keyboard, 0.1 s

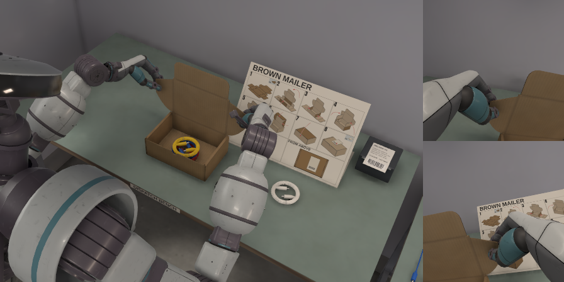R 141 1068 1132, -42 69 59, 71 -16 69, 0, tips 21 48 152, 30 65 154, 5 67 154. L -148 1067 1295, 71 70 -7, -23 14 -96, 0, tips 22 -48 153, 29 -66 154, 6 -67 154. Base. Camera 2053, 3 72 69, 100 -3 0

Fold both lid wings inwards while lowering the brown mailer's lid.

R> a2 s2 e2 j1 L> a1 s3 k1 q2
